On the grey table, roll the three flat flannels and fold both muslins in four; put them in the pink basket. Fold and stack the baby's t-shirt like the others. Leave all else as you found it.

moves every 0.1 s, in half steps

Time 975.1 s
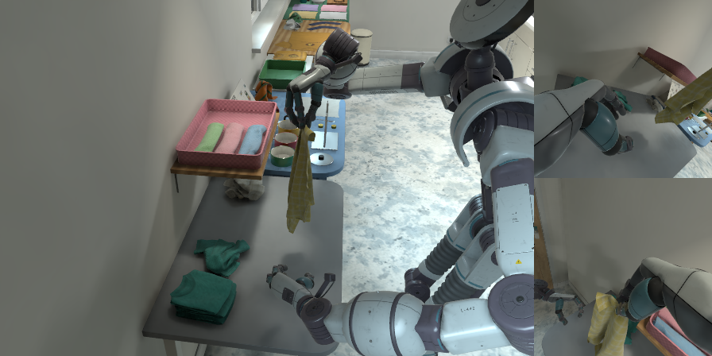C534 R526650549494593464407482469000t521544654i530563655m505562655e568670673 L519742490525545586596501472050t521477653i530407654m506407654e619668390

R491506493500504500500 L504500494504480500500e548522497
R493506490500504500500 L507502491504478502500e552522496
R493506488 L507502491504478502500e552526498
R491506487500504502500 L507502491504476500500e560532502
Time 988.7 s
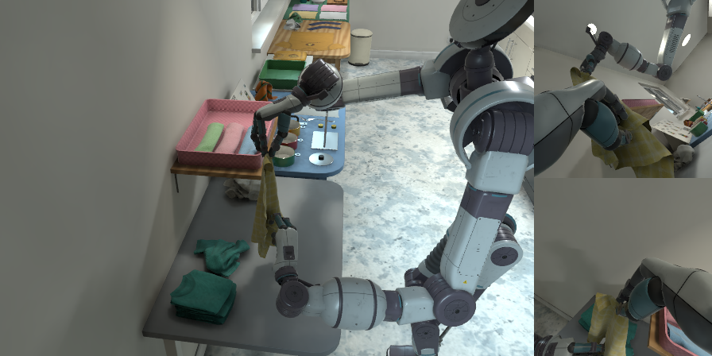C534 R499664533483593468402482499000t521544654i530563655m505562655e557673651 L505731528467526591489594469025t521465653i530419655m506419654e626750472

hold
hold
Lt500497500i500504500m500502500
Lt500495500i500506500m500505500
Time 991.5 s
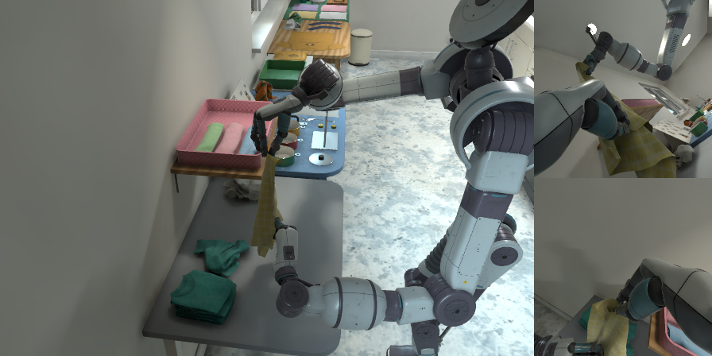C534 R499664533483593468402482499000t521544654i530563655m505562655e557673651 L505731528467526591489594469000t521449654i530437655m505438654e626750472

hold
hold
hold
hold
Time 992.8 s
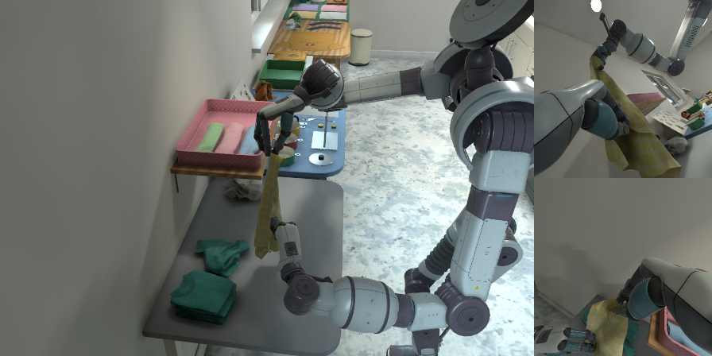C534 R502665536484592464402481495000t521544654i530563655m505562655e560676655 L506725520468541585509591460000t521449654i530437655m505438654e631748462

R511508517496494498500 L503470462488488475500
R511510515496494498500 L503470462488488475500
R511508515496492498500e518506527 L504468464488490473500e515466425
R511508515498492500500 L502468466488490473500e509460421
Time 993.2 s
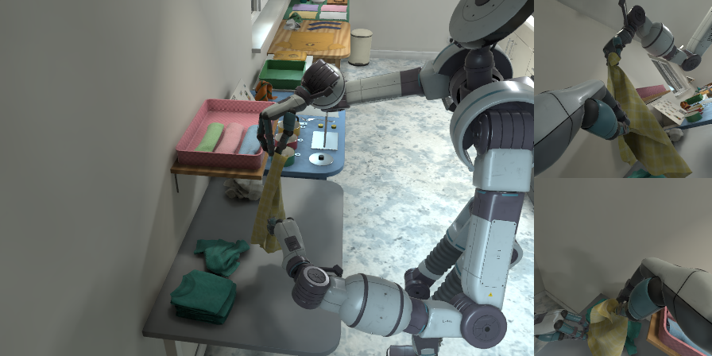C534 R504667539487591461402482491000t521544654i530563655m505562655e563678661 L507720512471554579529584454000t521449654i530437655m505438654e634742448

R511510517498494500500 L502466468488490475500e505458425
R511514517496494498500 L500466472490490477500e503458432
R511512515496494498500 L500462474491490481500
R509514515498494500500 L498460478491492481500
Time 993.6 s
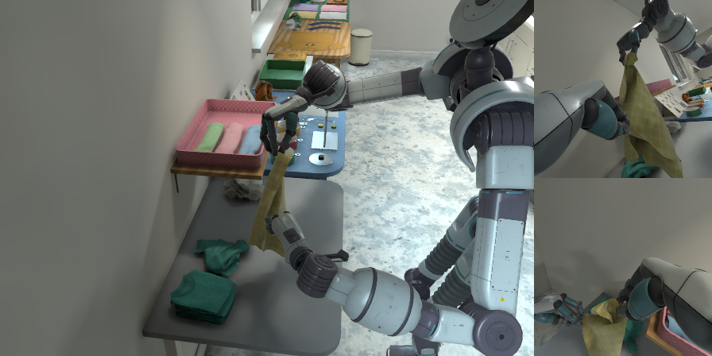C534 R507669542488590459403482487000t521544654i530563655m505562655e568680666 L507713506475564573545574450000t521449654i530437655m505438654e635733433

R511518513498494500500 L499458482491492481500
R511518513496494500500 L497456482493492480500
R511518515 L497458482493492480500
R511516515496496500500 L497456484491492481500
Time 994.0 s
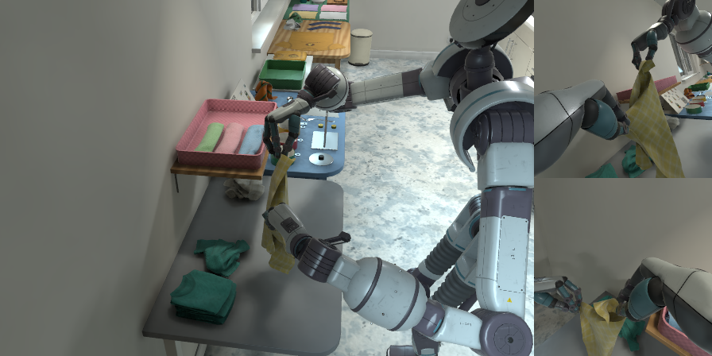C534 R509673545489590457403481484000t521544654i530563655m505562655e572684670 L507705502482572567558563449000t521449654i530437655m505438654e632723421

R511516515498494498500 L497456484491492481500
R509518515498494498500 L497458482491492481500
R509516515498494500500 L497460482491492481500
R511518515496494500500 L497458482491492481500
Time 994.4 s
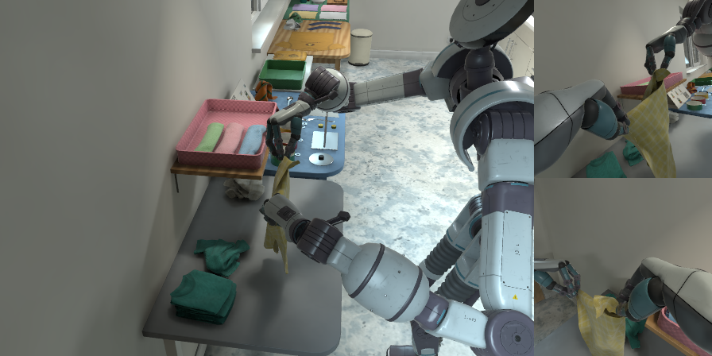C534 R511676548492589455404481481000t521544654i530563655m505562655e576686674 L507697499489578561569550448000t521449654i530437655m505438654e627710411

R511516515 L497456484491492481500
R511516513496496498500 L497456484491492479500
R511518515498494498500 L497460484491492479500
R511520515498494500500 L495458482491492481500
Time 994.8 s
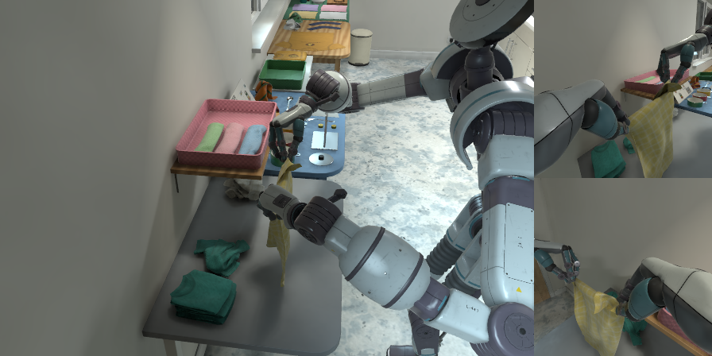C534 R514680551494588453404481477000t521544654i530563655m505562655e581689678 L507689495498583556578536449000t521449654i530437655m505438654e621697402

R509514513498494500500 L497460484493494480500
R507510510 L497474488495496488500
hold
hold
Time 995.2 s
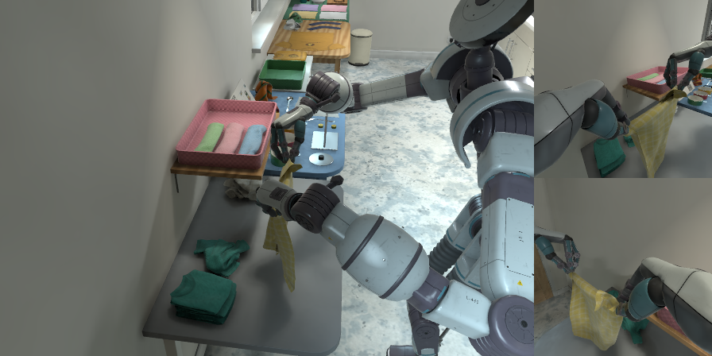C534 R515682552495587452405481476000t521544654i530563655m505562655e585690681 L506684493502585553582529450000t521449654i530437655m505438654e618689399

L500500500500500500500
hold
hold
hold
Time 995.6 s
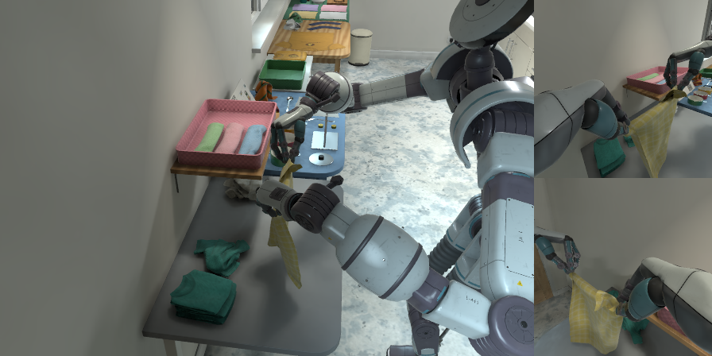C534 R515682552495587452405481476000t521544654i530563655m505562655e585690681 L506684493502585553582529450000t521449654i530437655m505438654e618688399

hold
hold
hold
hold
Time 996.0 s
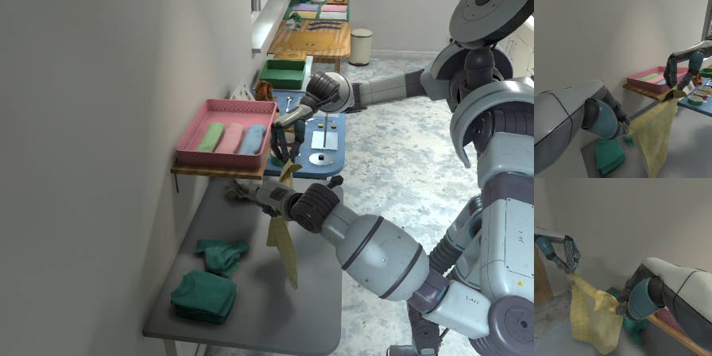C534 R515682552495587452405481476000t521544654i530563655m505562655e585690681 L506684493502585553582529450000t521449654i530437655m505438654e618689399

hold
hold
hold
hold
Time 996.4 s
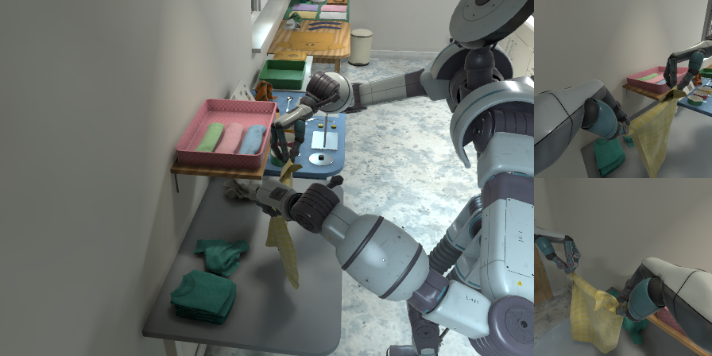C534 R515682552495587452405481476000t521544654i530563655m505562655e585690681 L506684493502585553582529450000t521449654i530437655m505438654e618689399

hold
hold
hold
hold
hold
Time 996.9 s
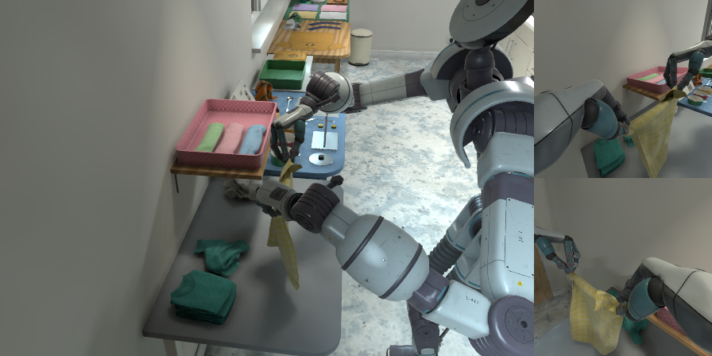C534 R515682552495587452405481476000t521544654i530563655m505562655e585690681 L506684493502585553582529450000t521449654i530437655m505438654e618689399

hold
hold
hold
hold
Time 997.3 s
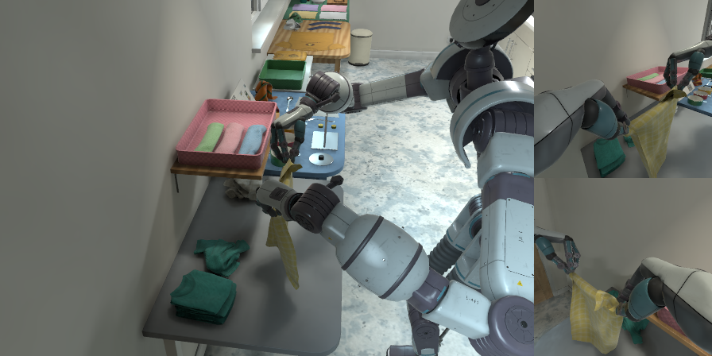C534 R515682552495587452405481476000t521544654i530563655m505562655e585690681 L506684493502585553582529450000t521449654i530437655m505438654e618689399

hold
R500514498496500500500 L500482506
R498528494494498500500 L499464510
R497536492492498501500 L499452514
R498534494492498501500e520522503 L499454514
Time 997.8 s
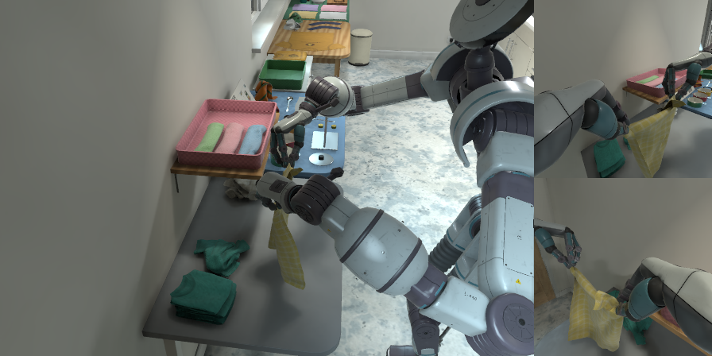C534 R515686551495586449405480475000t521544654i530563655m505561655e587694681 L506679495502585553582529450000t521449654i530437655m505438654e615686398

R500534494492498501500e522522504 L499454512
R499534492492498501500e522524502 L499454512
R499536490492498501500 L499454514
R497534488494500500500 L499456516
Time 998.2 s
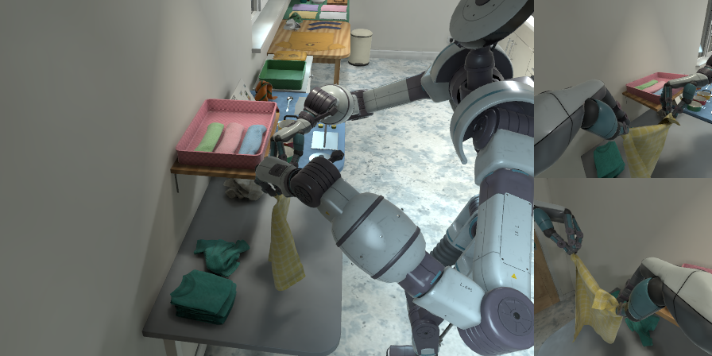C534 R514693549496583444406479475000t521544654i530563655m505561655e591698681 L506669498502585553582529450000t521449654i530437655m505438654e610681398

R497530484494500502500 L499460518498500498500
R497528480492498503500 L499464520496498498500
R496528478492498501500 L500466524496498498500
R496526476492498501500 L500468526496498498500
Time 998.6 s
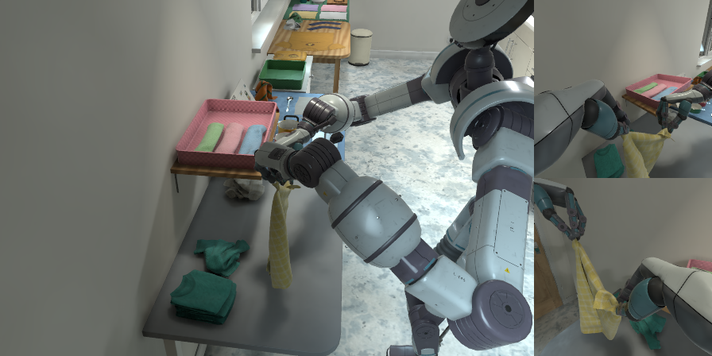C534 R514698545496580441406477475000t521544654i530563655m505561655e594704679 L506662502503586551583526450000t521449654i530437655m505438654e605676398

R496526474492498501500 L500468526494498498500
R496526474492498501500 L500470526494498498500
R496526474492498501500 L500468526
R496524476492500501500 L500470524496498498500
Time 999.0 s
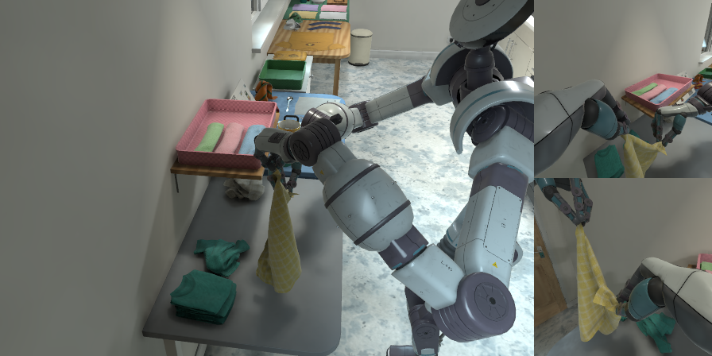C534 R513704540497577436406475475000t521544654i530563655m505561655e595709675 L506656507503588547583523450000t521449654i530437655m505438654e597674400

R497516484 L501480516
L500492506498500500500
hold
hold
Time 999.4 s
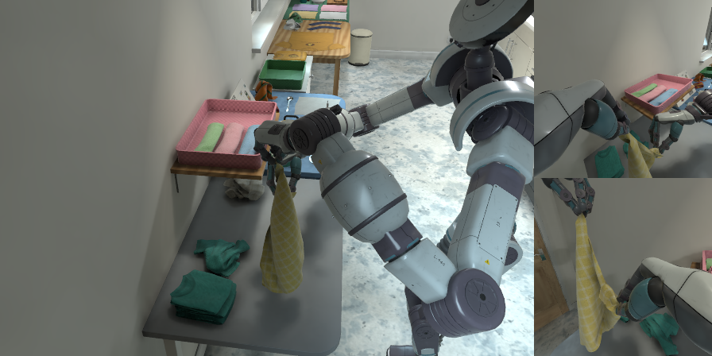C534 R513705538496575435406475476000t521544654i530563655m505561655e596711673 L506653509504589546584522450000t521449654i530437655m505438654e594673402

hold
R500500500
hold
Rt501509497i500496499m501501499
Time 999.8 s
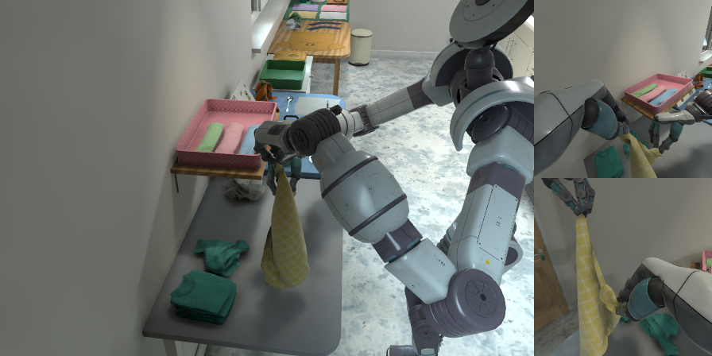C534 R513705538496575435406475476000t521544654i530563655m505561655e596711673 L506653509504589546584522450000t521449654i530437655m505438654e594673402

Rt500497499i500510501m500513501
Rt500486499i500522500m500520501
Rt500483500i500523501m500523501
Rt500487500i500518499m500514499
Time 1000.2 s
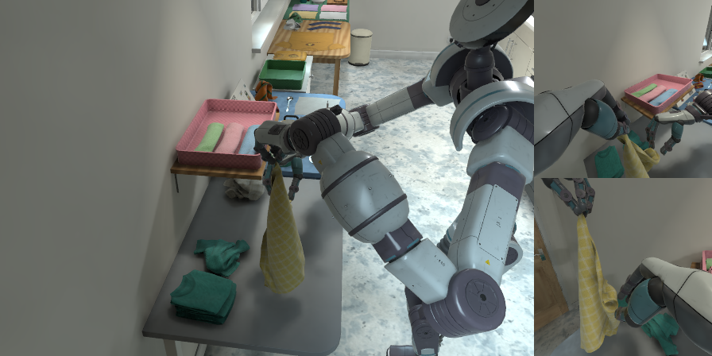C534 R513705538496576435406475476027t521533654i530580656m505581655e596711673 L506653509504589546584523450000t521449654i530437655m505438654e594673402

Ri500508499m500507499
hold
hold
Ri500500499
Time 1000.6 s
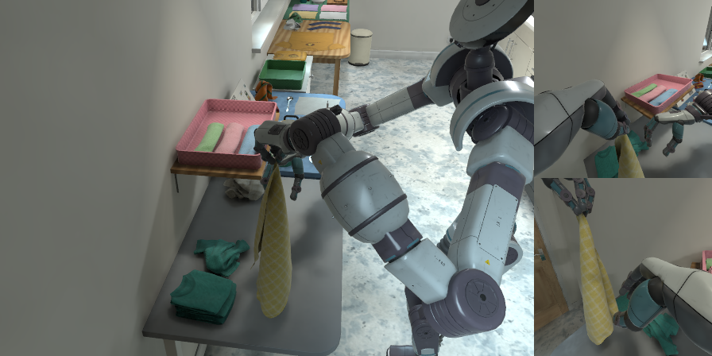C534 R513705538496576435406474476040t521528653i530588655m505588655e596711673 L506653509504589546584523450000t521449654i530437655m505438654e594673402

hold
hold
hold
hold
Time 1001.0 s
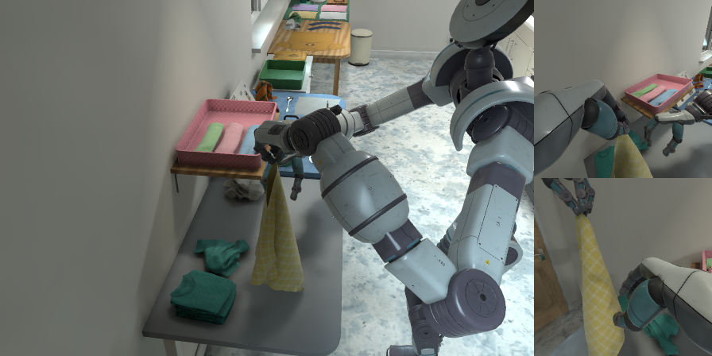C534 R513705538496576435406474476040t521527653i530588654m505588655e596711673 L506653509504589546584523450000t521449654i530437655m505438654e594673402

hold
hold
hold
hold
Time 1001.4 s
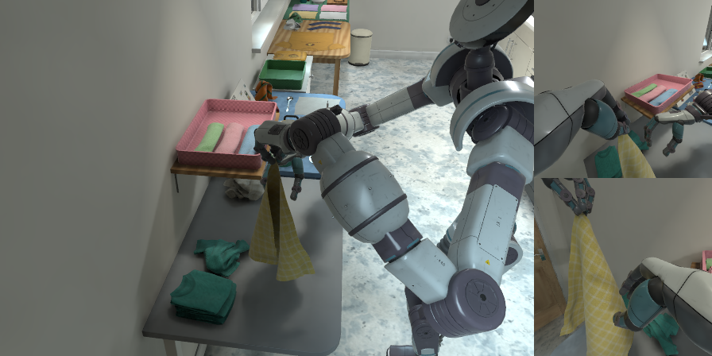C534 R513705538496576435406474476040t521527653i530588654m505588655e596711673 L506653509504589546584523450000t521449654i530437655m505438654e594673402

hold
hold
hold
hold
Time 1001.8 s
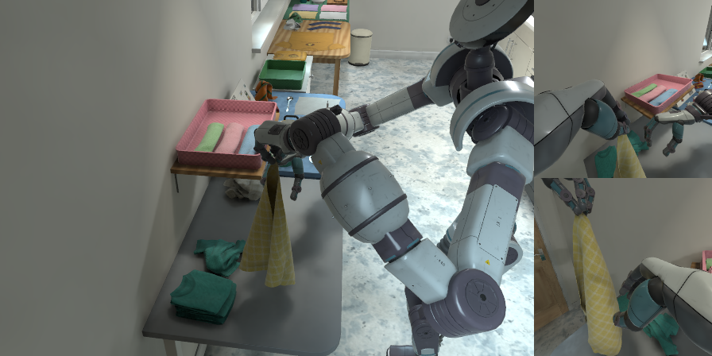C534 R513705538496576435406474476040t521527653i530588654m505588655e596711673 L506653509504589546584523450000t521449654i530437655m505438654e594673402

hold
hold
hold
R509504509494510500500
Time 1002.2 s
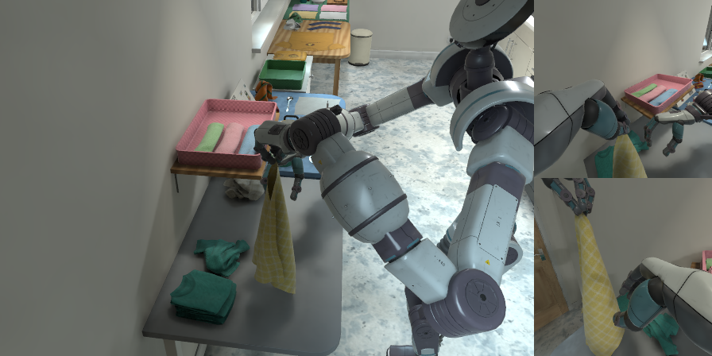C534 R513705538496576435406474476040t521527653i530588654m505588655e596711673 L506653509504589546584523450000t521449654i530437655m505438654e594673402

R517510519488522499500
R524514524484528497500
R524510524482530499500e571560487
R522512523484530499500e573560481
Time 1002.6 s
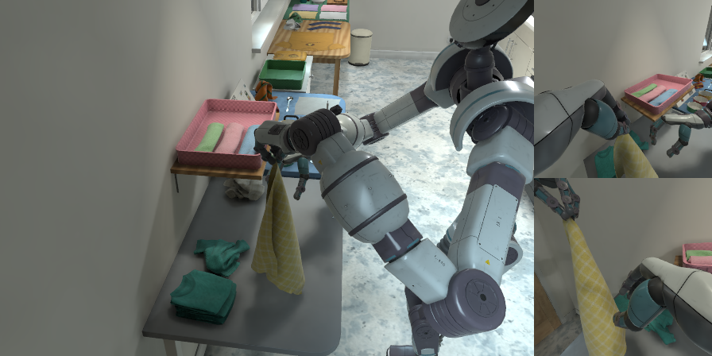C534 R516707542485569429404474495040t521527653i530588654m505588655e608721672 L506653509503589546584523450000t521449654i530437655m505438654e594673402

R521514521484528499500
R521512521484528499500
R521514521484530499500
R524512522484530499500
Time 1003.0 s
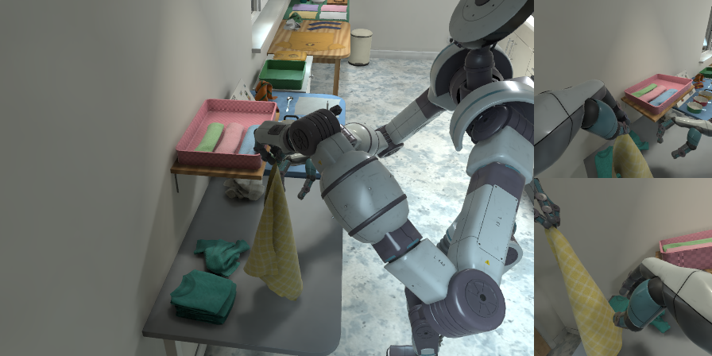C534 R519709546471561426404476517040t521527653i530588654m505588655e623733666 L506653509504589546584523450000t521449654i530437655m505438654e594673402

R523512520484530499500
R521512521484530499500
R521514519484530497500e582548440
R521516521484530497500e584544436
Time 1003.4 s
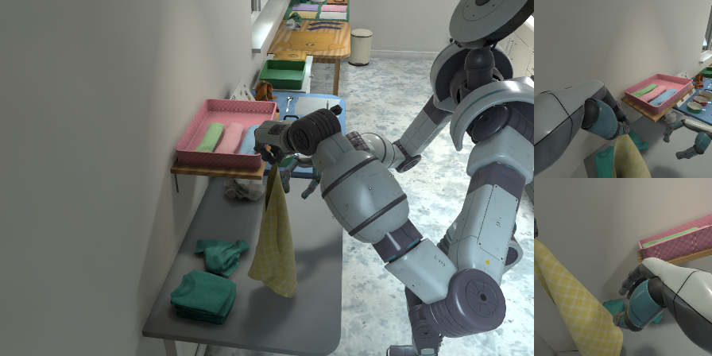C534 R523711551457552426410480538040t521527653i530588654m505588655e640744655 L506653509504589546584523450000t521449654i530437655m505438654e594673402

R521518519484528499500e586540434
R521524517486522503500e585530450
R521528515488514507500e580518470
R519534515491510509500e579510481
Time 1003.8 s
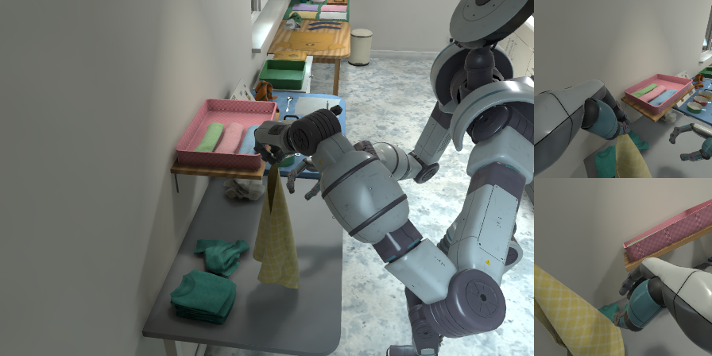C534 R527714554446544429417484553040t521527653i530588654m505588655e656749646 L506653509503589546584523450000t521449654i530437655m505438654e594673402

R519538515491508509500
R519538513489508509500
R519538511489506509500
R517538511491508509500
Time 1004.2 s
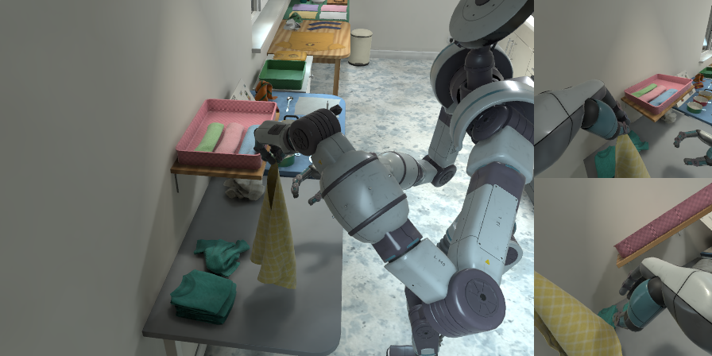C534 R530722557440536429421483558040t521527653i530588654m505588655e672751641 L506653509504589546584523450000t521449654i530437655m505438654e594673402

R517538511491508509500
R519538511489508509500
R517536511490506507500e567498455
R513522507494504504500e542498471
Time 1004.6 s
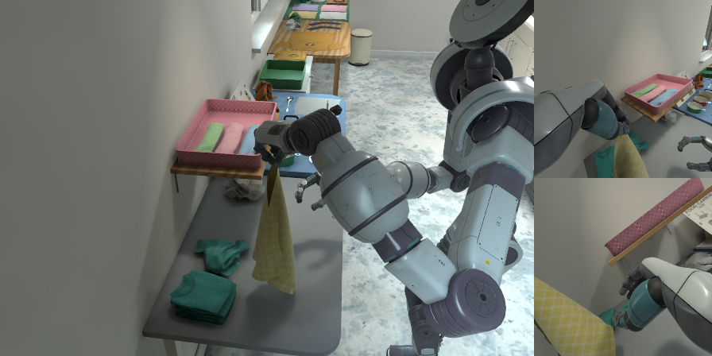C534 R534729559435528429424483563040t521527653i530588654m505588655e687751632 L506653509504589546584523450000t521449654i530437655m505438654e594673402

Re517500487
hold
R498500500
hold
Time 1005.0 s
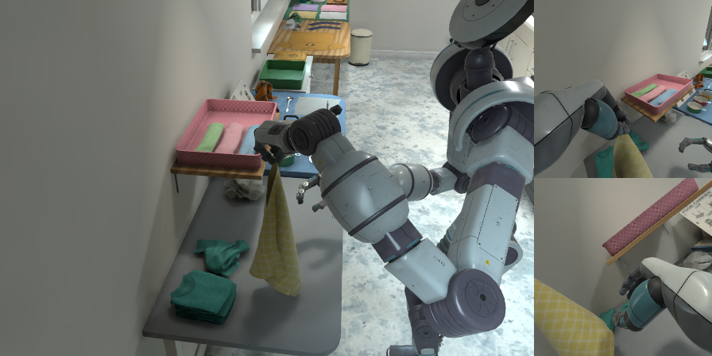C534 R534730560434526430425483564040t521527653i530588654m505588655e689751631 L506653509504589546584523450000t521449654i530437655m505438654e594673402

hold
hold
hold
hold
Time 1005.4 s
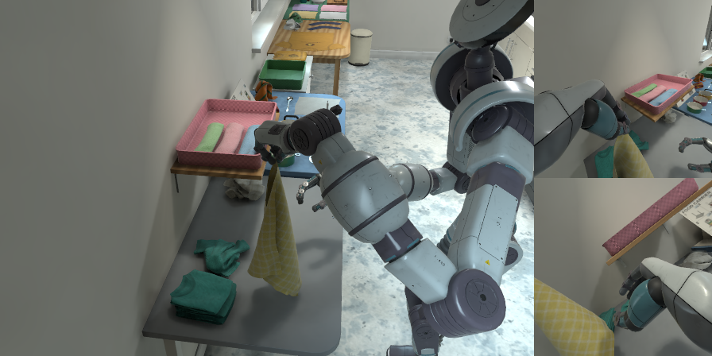C534 R534730560434526430425483564040t521527653i530588654m505588655e689751631 L506653509503589546584523450000t521449654i530437655m505438654e594673402

hold
hold
hold
hold
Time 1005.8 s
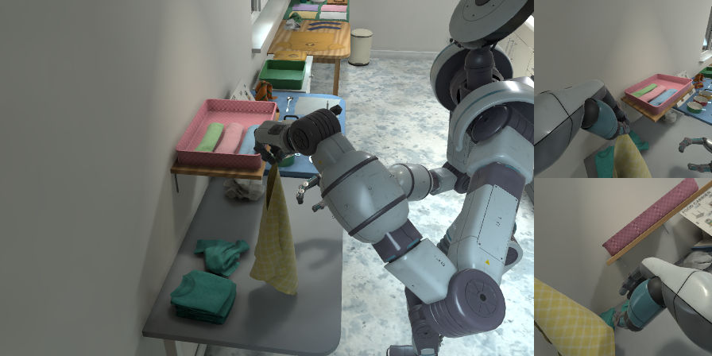C534 R534730560434526430425483564040t521527653i530588654m505588655e689751631 L506653509504589546584523450000t521449654i530437655m505438654e594673402

hold
hold
hold
hold
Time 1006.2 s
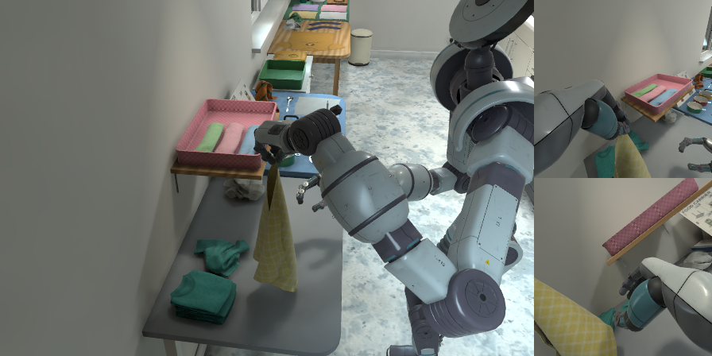C534 R534730560434526430425483564040t521527653i530588654m505588655e689751631 L506653509504589546584523450000t521449654i530437655m505438654e594673402

hold
hold
hold
hold
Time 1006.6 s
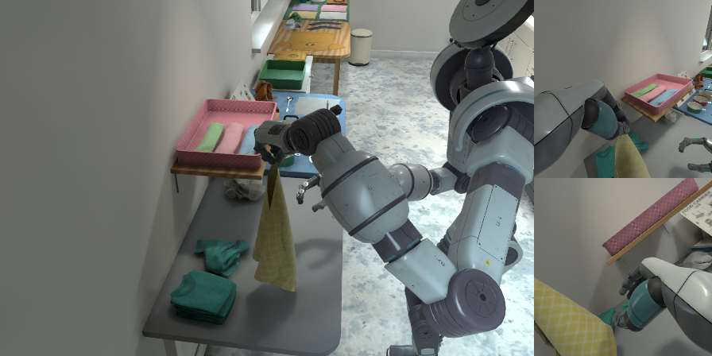C534 R534730560434526430425483564040t521527653i530588654m505588655e689751631 L506653509504589546584523450000t521449654i530437655m505438654e594673402

hold
hold
hold
hold
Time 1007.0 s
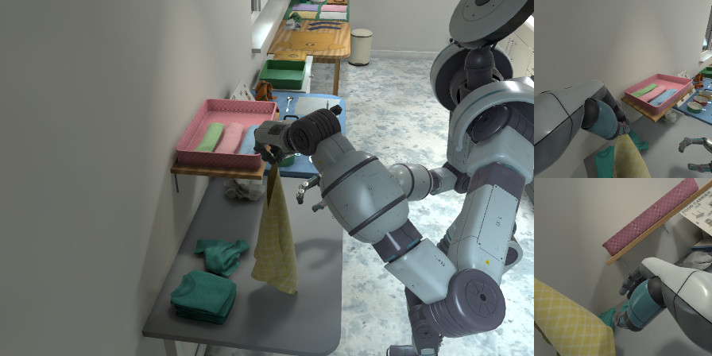C534 R534730560434526430425483564040t521527653i530588654m505588655e689751631 L506653509504589546584523450000t521449654i530437655m505438654e594673402

hold
hold
hold
hold
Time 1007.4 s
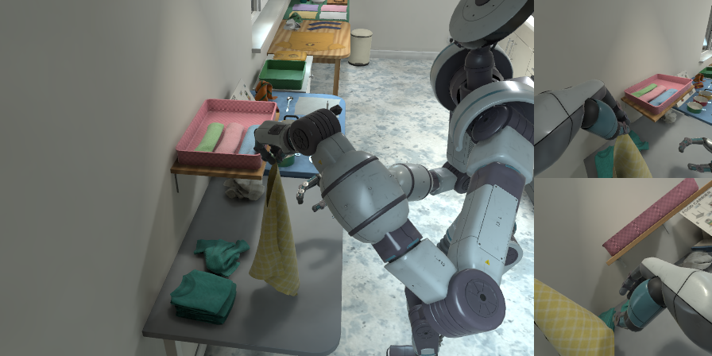C534 R534730560434526430425483564040t521527653i530588654m505588655e689751631 L506653509504589546584523450000t521449654i530437655m505438654e594673402

hold
hold
hold
hold
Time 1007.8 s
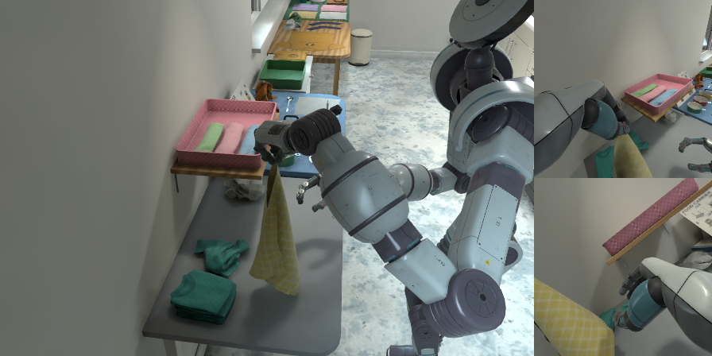C534 R534730560434526430425483564040t521527653i530588654m505588655e689751631 L506653509504589546584523450000t521449654i530437655m505438654e594673402

hold
hold
hold
hold
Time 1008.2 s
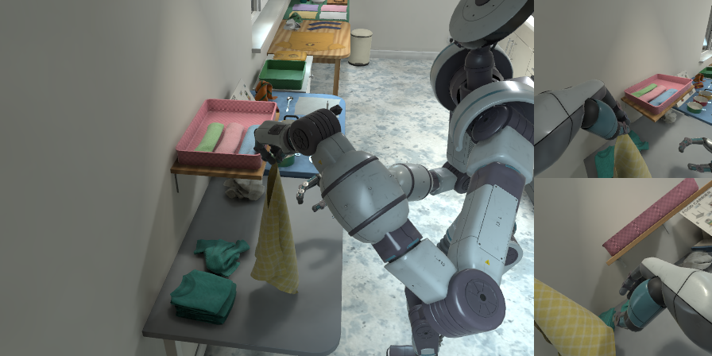C534 R534730560434526430425483564040t521527653i530588654m505588655e689751631 L506653509504589546584523450000t521449654i530437655m505438654e594673402

hold
hold
hold
hold
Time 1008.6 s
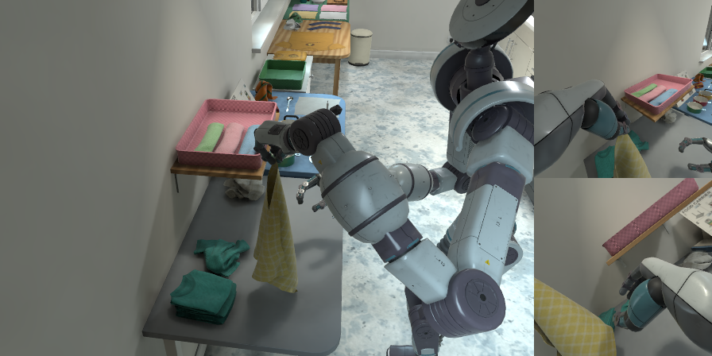C534 R534730560434526430425483564040t521527653i530588654m505588655e689751631 L506653509504589546584523450000t521449654i530437655m505438654e594673402

hold
hold
hold
hold
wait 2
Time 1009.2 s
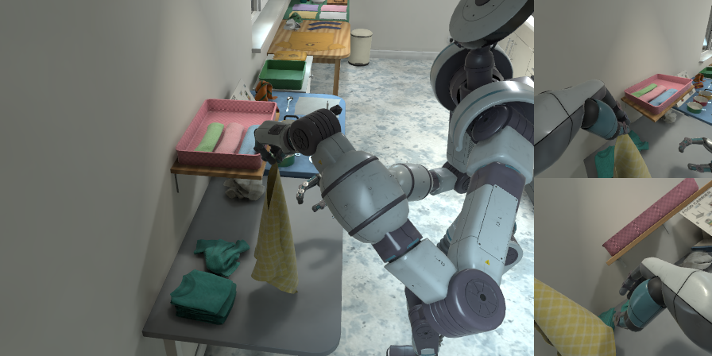C534 R534730560434526430425483564040t521527653i530588654m505588655e689751631 L506653509504589546584523450000t521449654i530437655m505438654e594673402

hold
hold
hold
hold
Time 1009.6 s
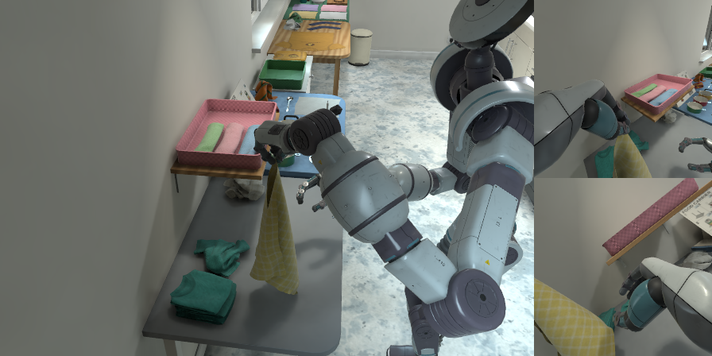C534 R534730560434526430425483564040t521527653i530588654m505588655e689751631 L506653509504589546584523450000t521449654i530437655m505438654e594673402

hold
hold
hold
hold
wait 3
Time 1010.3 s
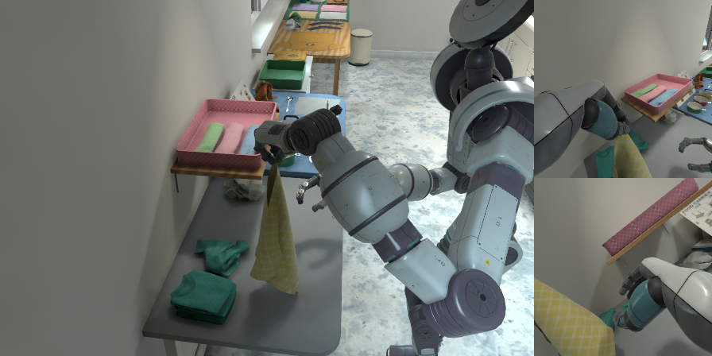C534 R534730560434526430425483564040t521527653i530588654m505588655e689751631 L506653509504589546584523450000t521449654i530437655m505438654e594673402

hold
hold
hold
hold
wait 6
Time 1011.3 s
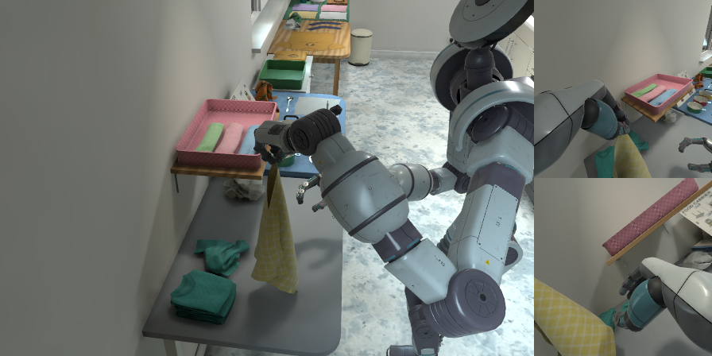C534 R534730560434526430425483564040t521527653i530588654m505588655e689751631 L506653509504589546584523450000t521449654i530437655m505438654e594673402

L498500500500490494500
L496500500499480488500
L494500500499474484500
L494500500499472484500
